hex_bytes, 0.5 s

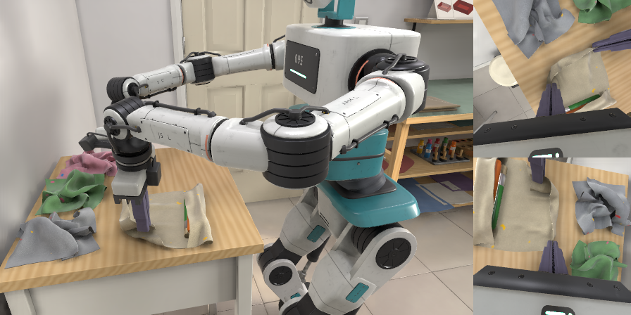R -280 446 762, -2 96 -29, -98 -7 -18, 2. L -196 434 613, -5 98 20, 3 -20 98, 2. Base. Camera 1270, 0 41 91, 100 0 0

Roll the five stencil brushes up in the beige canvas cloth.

82A7E9767800800800F5E8697BB6DA8037F8AFAFF4800800800
